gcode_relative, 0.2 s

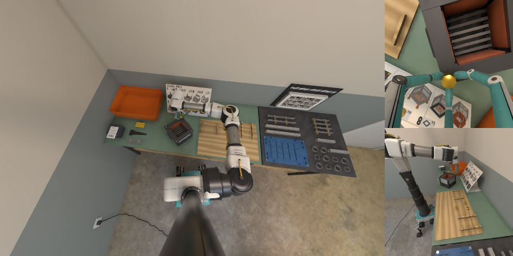R 583 61 953, 0 1 -100, 21 98 1, 24, tips 0 -18 199, 17 8 199, -16 9 199. Base. Camera 37 -8 1975, 39 -2 -92, -7 -100 0

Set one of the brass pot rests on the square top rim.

G91 G1 X-0.4 Y0.0 Z0.0 A0.0 B0.1 C-25.9 S9.3
